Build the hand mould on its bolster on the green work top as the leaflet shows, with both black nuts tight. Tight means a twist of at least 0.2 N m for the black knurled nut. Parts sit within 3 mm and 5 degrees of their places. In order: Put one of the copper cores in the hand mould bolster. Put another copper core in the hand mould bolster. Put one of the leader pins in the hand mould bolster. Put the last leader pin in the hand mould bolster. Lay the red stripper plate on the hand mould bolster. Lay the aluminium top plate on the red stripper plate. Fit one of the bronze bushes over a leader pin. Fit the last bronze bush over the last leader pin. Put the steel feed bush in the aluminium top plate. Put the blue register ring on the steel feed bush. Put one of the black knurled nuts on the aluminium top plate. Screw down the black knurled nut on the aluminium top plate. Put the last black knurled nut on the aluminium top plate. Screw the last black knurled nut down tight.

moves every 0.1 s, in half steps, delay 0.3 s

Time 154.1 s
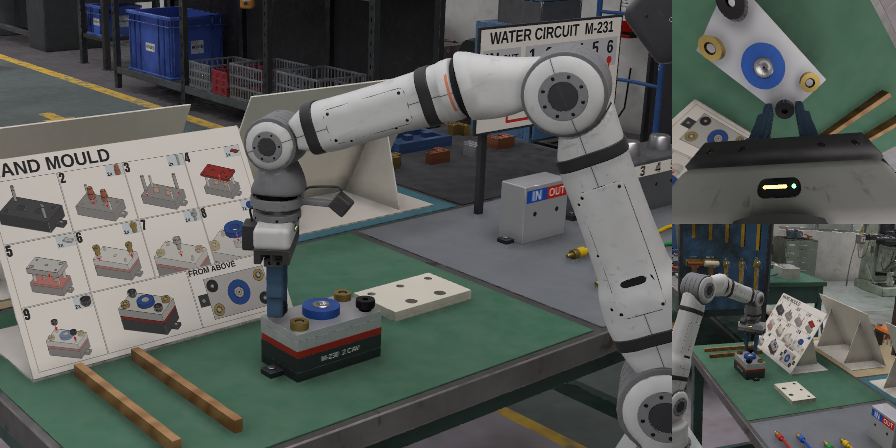C516 R481630593500600500494500400032e568548566

R500500500500392500500
R500500500500392500500
R500500500500390500500
R500500500500390500500
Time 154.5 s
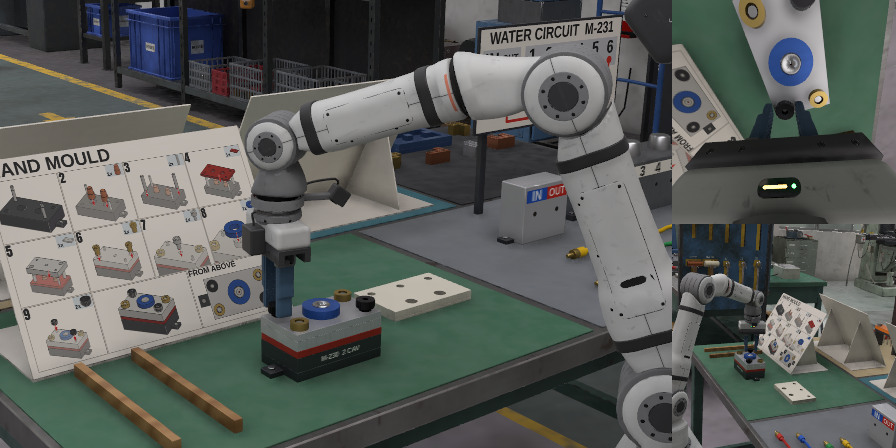C516 R481630593500600500562500421032e568548566

R500500500500392500500
R500500500500392500500
R500500500500392500500
R500500500500390500500
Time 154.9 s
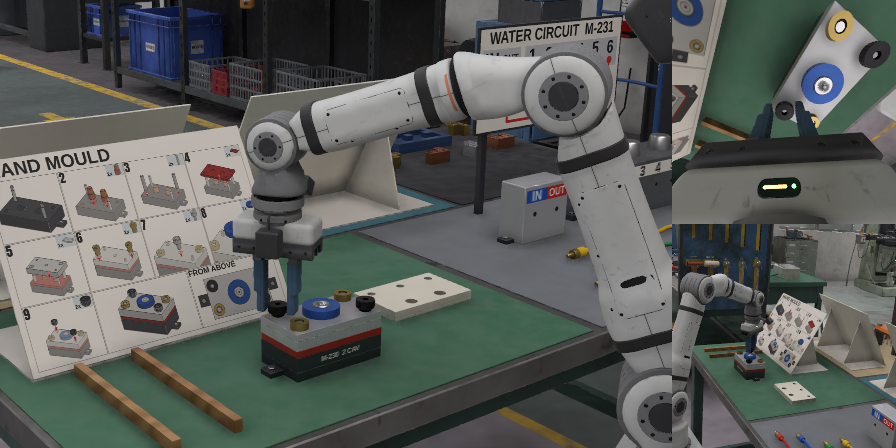C516 R481631593500600500600500492032e568548566

R500500500500390500500
R500500500500392500500
R502500500502392500500
R500500500502392500500
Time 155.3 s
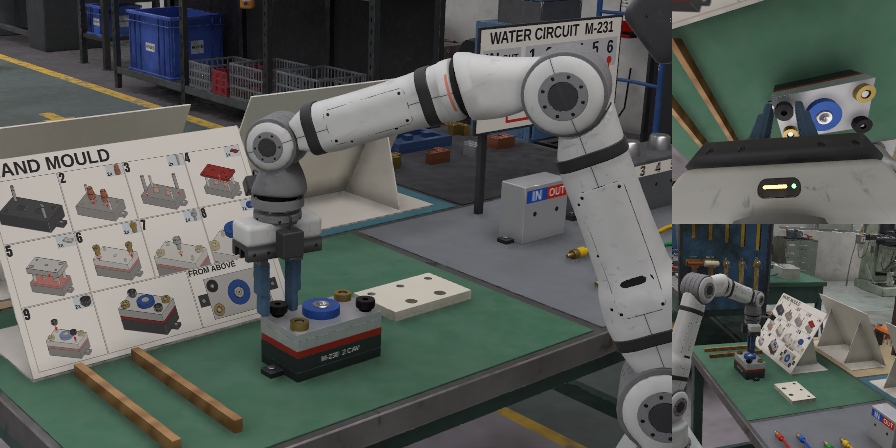C516 R481631593500600500580500560032e568548566

R500498500500390500500
R500500500500390500500
R500500500500392500500
R500500500500392500500
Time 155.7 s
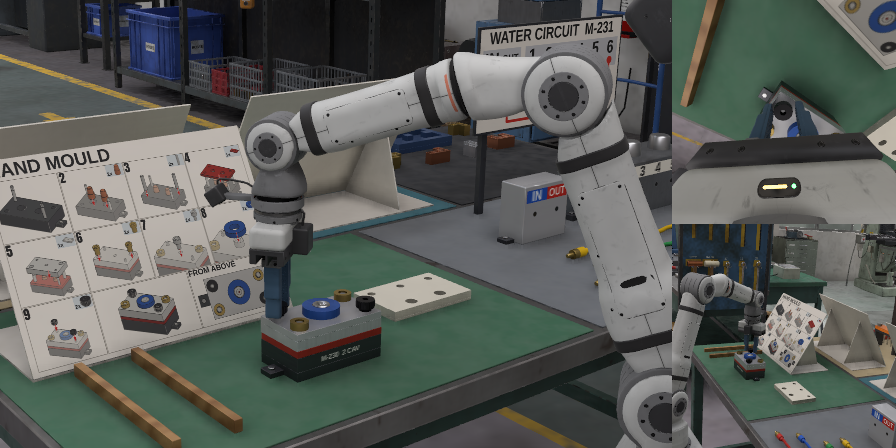C516 R481631593500600500500500600032e568548566

R500500500500392500500
R502500500502390500500
R500498500502390500500
R500498500500392500500
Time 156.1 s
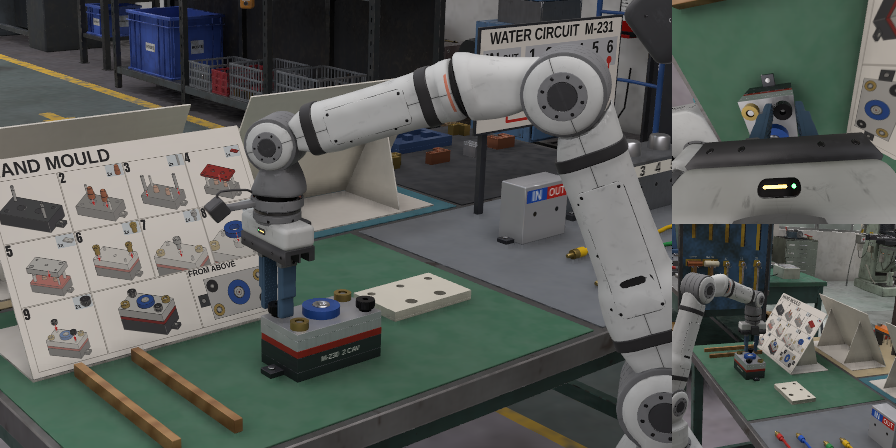C516 R481631593500600500427500569032e567548567

R500500500500392500500
R500500500500390500500
R500500498500390500500
R500500500500392500500
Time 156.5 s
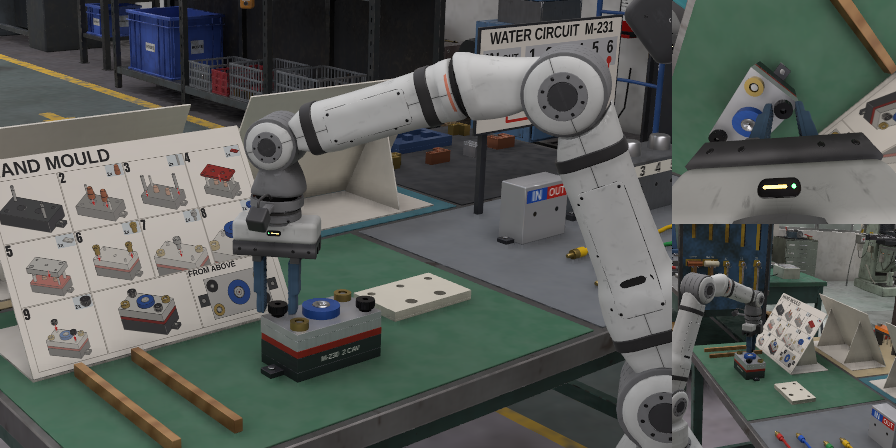C516 R481631593500600500400500493032e567548566

R500500500500400500500
R500500500500436500500
hold
hold
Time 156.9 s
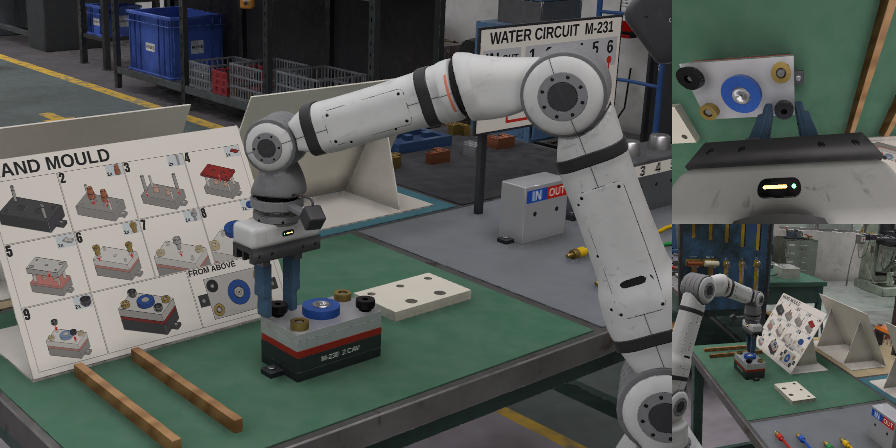C516 R481631593500600500435500424032e567548566

R500498500500500500488
hold
hold
hold
hold
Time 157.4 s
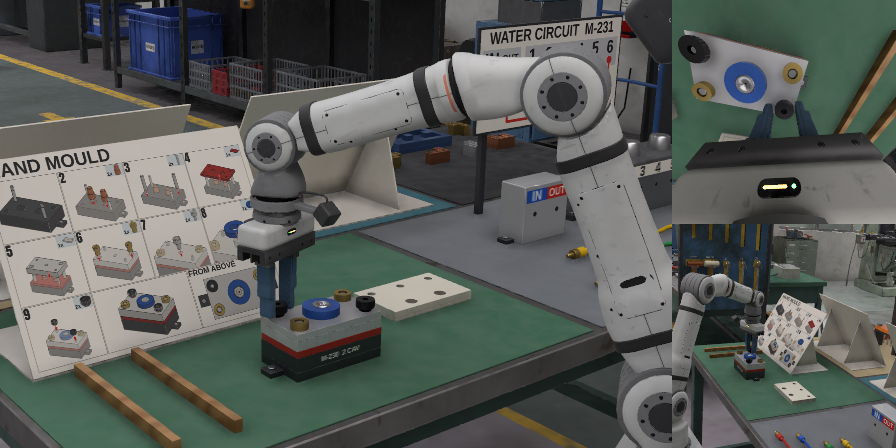C516 R481631593500600500444500417032e567548566

hold
R502500500500508500500
R502500500500546500500
R502500500500586500500
R502500500500606500500
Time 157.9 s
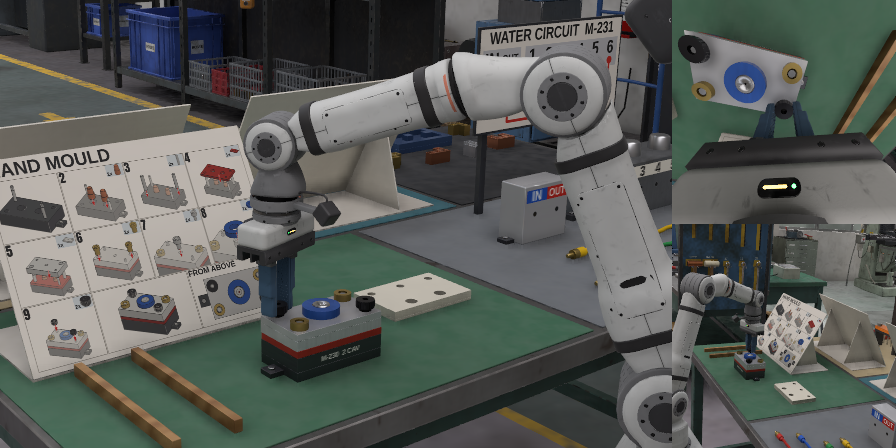C516 R481631593500600500443500418025e567548566

R500500500500610500500
R500500500500610500500
R500500500500608500500
R500500500500608500500
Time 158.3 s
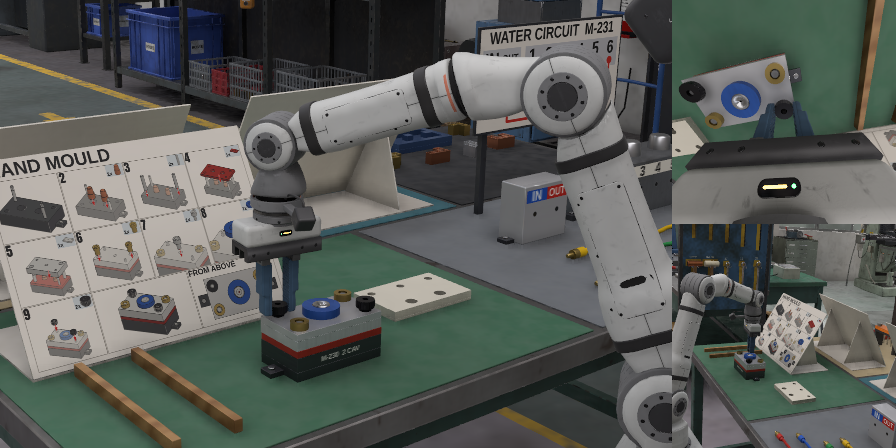C516 R481631593500600500409500458025e567548566

R498500500500610500500
R498500500500610500500
R498500500500608500500
R498500500500608500500
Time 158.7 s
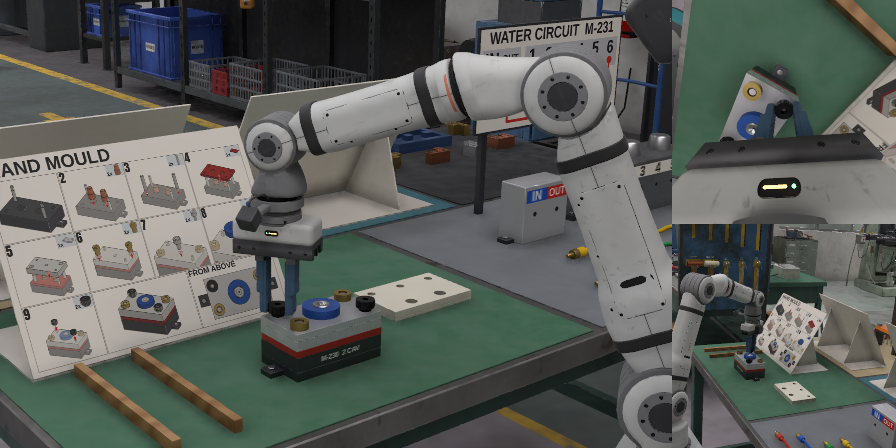C516 R481631593500600500412500547025e567548566

R498500500500610500500
R496500502500610500500
R496500502500608500500
R496500502500608500500
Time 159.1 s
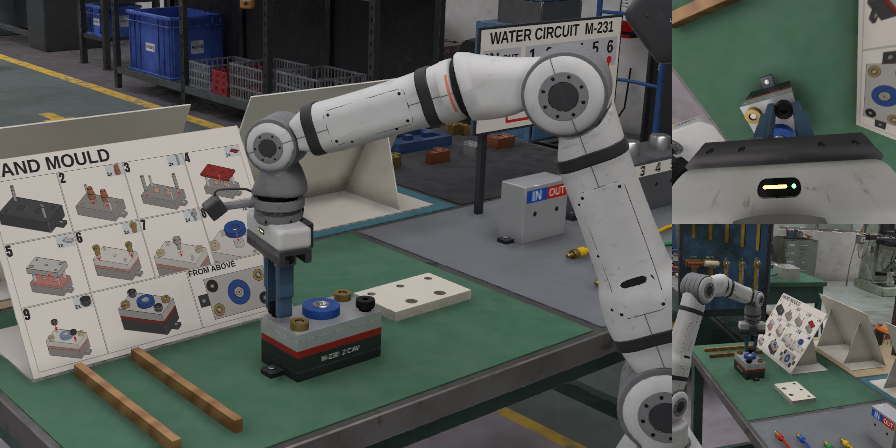C516 R481631593500600500465500594025e568548566

R496500502502610500500
R496500504502610500500
R498500504502608502500
R498500504502608502500
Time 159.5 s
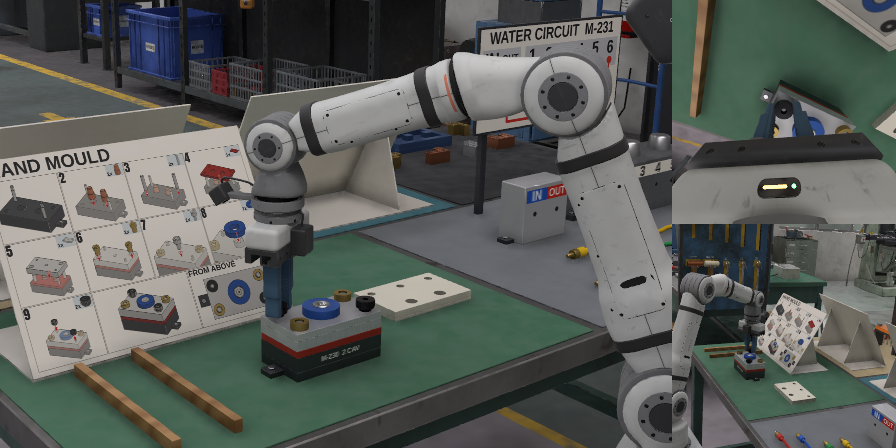C516 R481631593501600499545500589025e567548566

R498500504502610500500
R498500504500610500500
R498498504500608500500
R500498504502608500500
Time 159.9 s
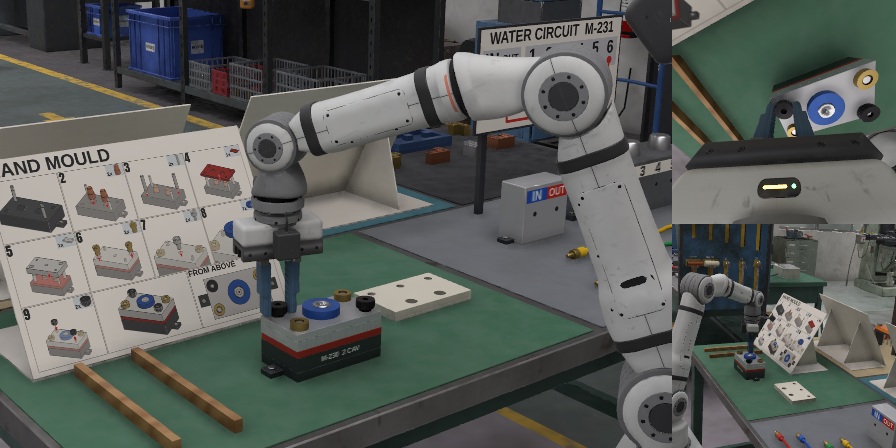C516 R481631593500600500598500518025e567548566

R500498504502610500500
R500498504500610500500
R500498504500608500500
R502498504500608500500
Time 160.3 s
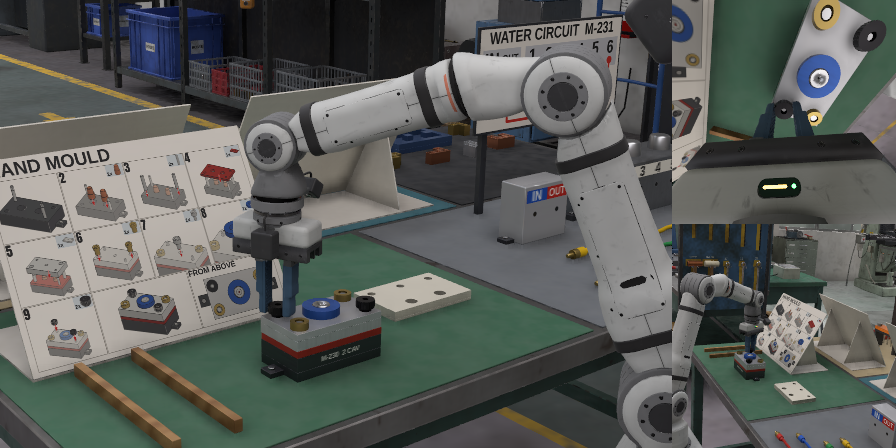C516 R481631593500600500586500449025e567548566

R502498504500602500500
R502498502500564500500
R502498502500522500500
hold
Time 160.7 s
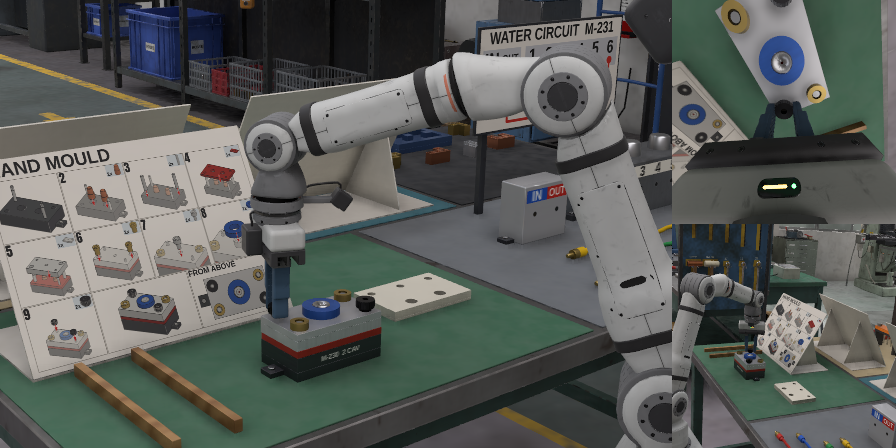C516 R481631593500600500511500401025e568548566

R502498502500500500500
hold
R502498502500500498510
R502498502500498498507
R502498502500498500500
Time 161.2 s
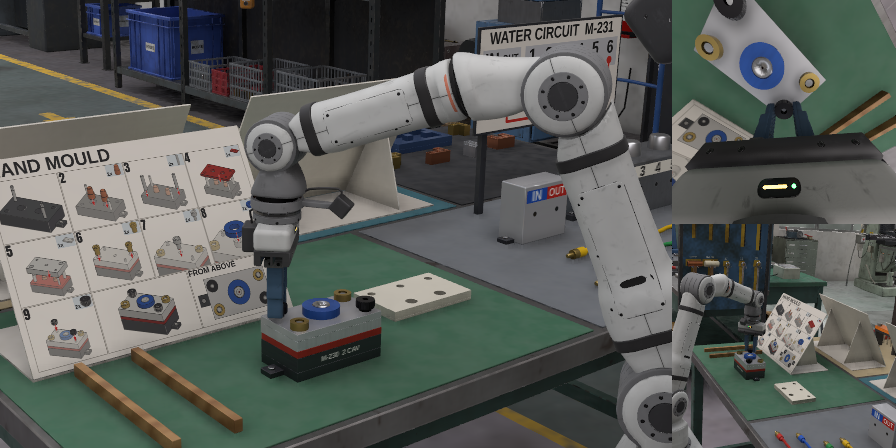C516 R481631593500600500492500400025e568548566

hold
R500500500500492500500
R500500500500454500500
R500500500500414500500
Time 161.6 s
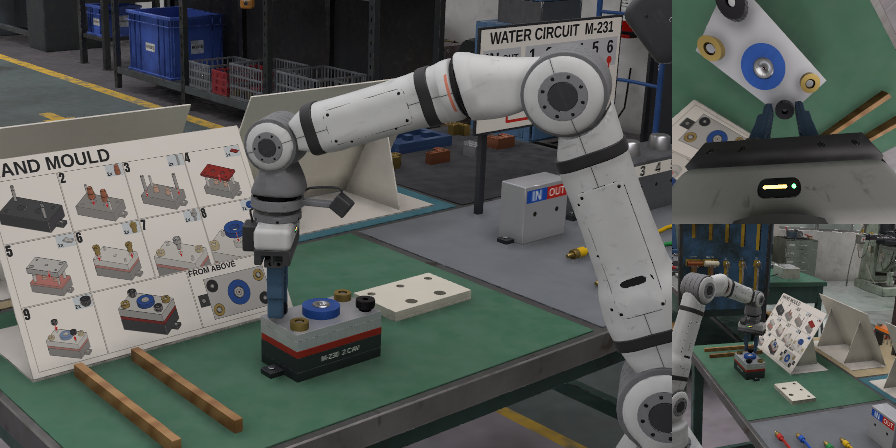C516 R481631593500600500492500400032e567548566

R500500500500394500500
R500500500500392500500
R500500500500392500500
R500500500500390500500
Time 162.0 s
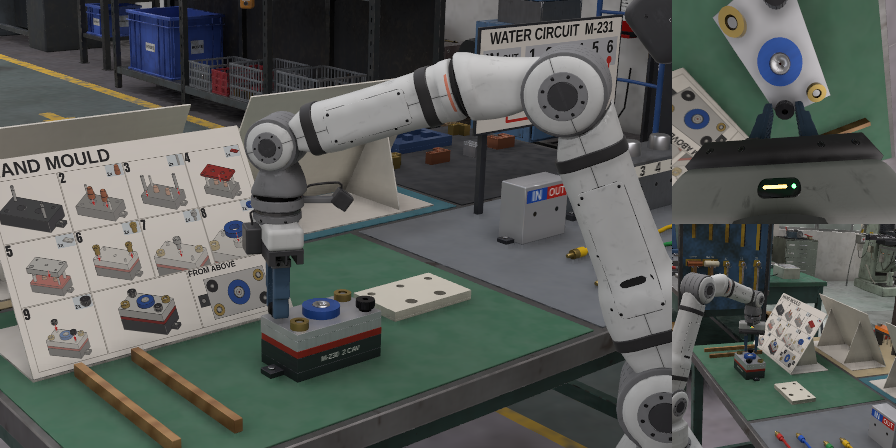C516 R481631593500600500535500406032e567548566

R500500500500390500500
R500500500500392500500
R500500500500392500500
R500500500500390500500
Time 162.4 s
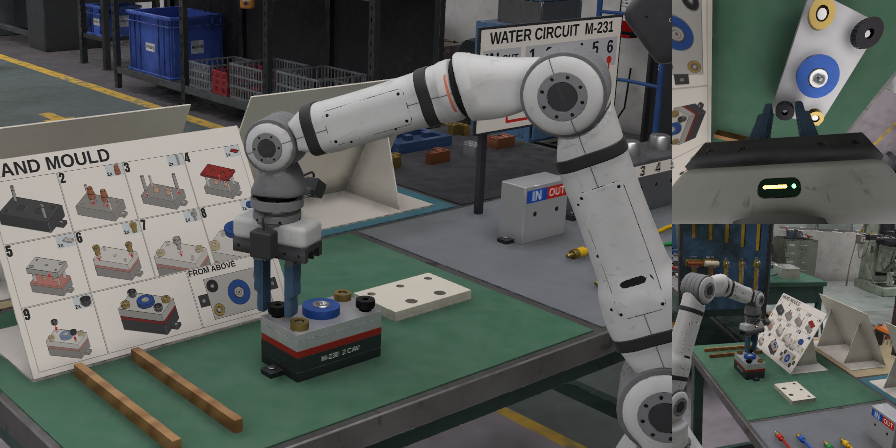C516 R481631593500600500596500472032e567548566

R500500500500390500500
R502500500500392500500
R502500500500392500500
R500498500500392500500
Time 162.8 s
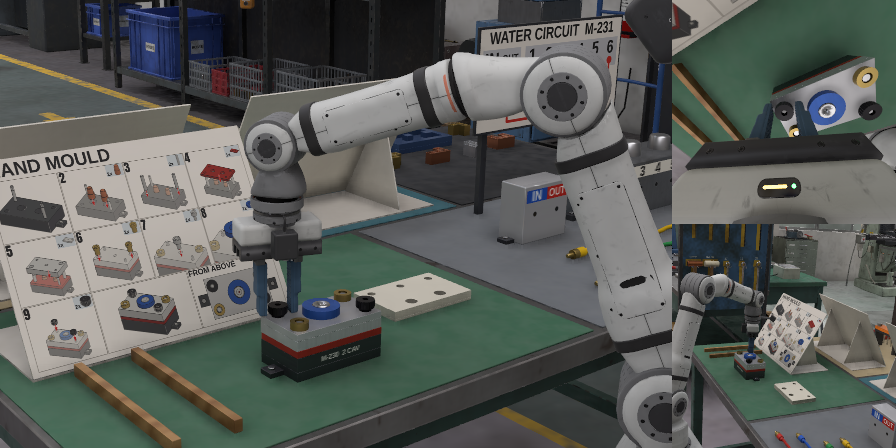C516 R481631593500600500586500552032e567548566

R500498500500392500500
R500500500500390500500
R500500500500390500500
R500500500500392500500
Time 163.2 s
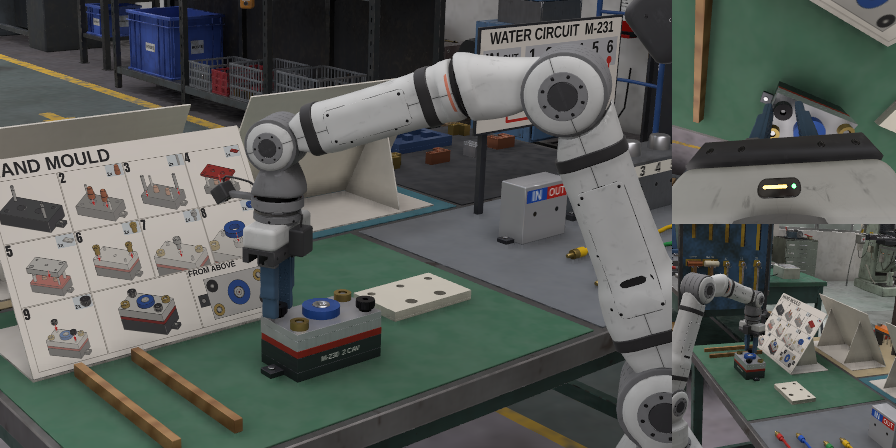C516 R481631593500600500521500598032e567548566

R500500500500392500500
R500500500500390500500
R500500500502390500500
R500500500502392500500
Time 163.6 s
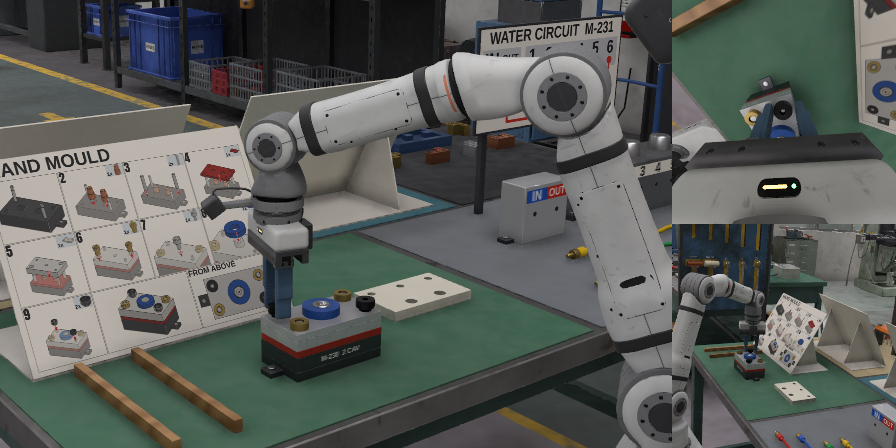C516 R481631593500600500443500582032e567548567

R500500500500392500500
R500500500498392500500
R500500500500392500500
R500500500500390500500
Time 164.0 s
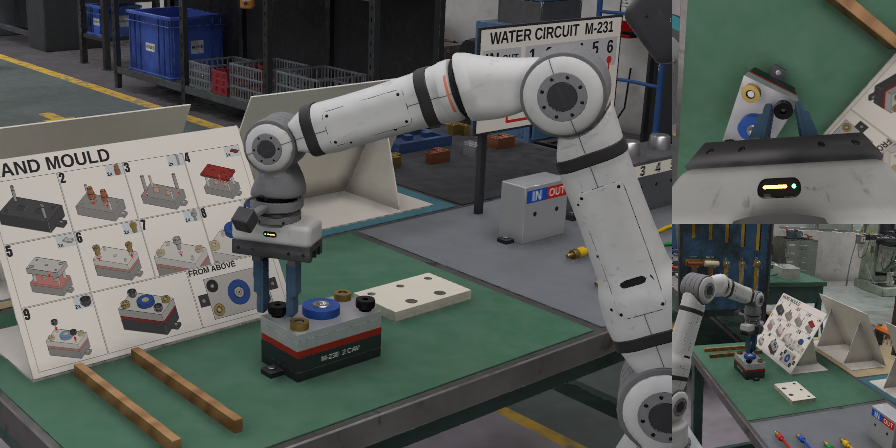C516 R481631593500600500401500514032e567548566

R500500500500390500500
R500498500500398500500
R502498498500438502500
R500500500500478502500
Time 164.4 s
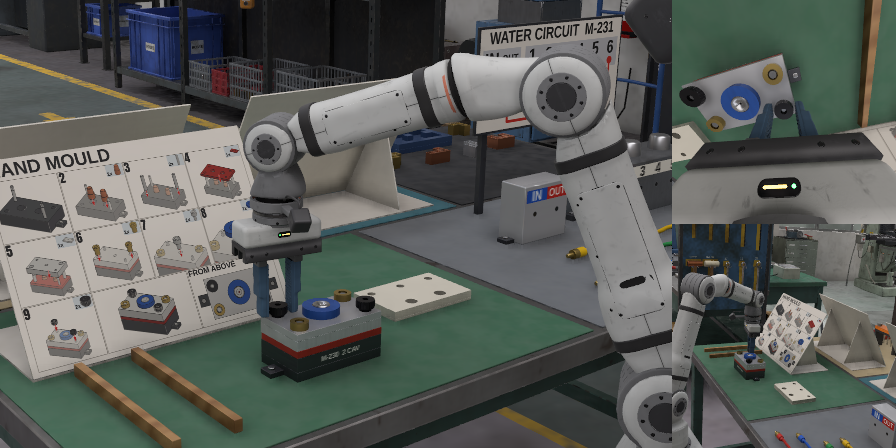C516 R481631593501600500417500445032e567548567

R500500500
R500500500500500500488
hold
hold
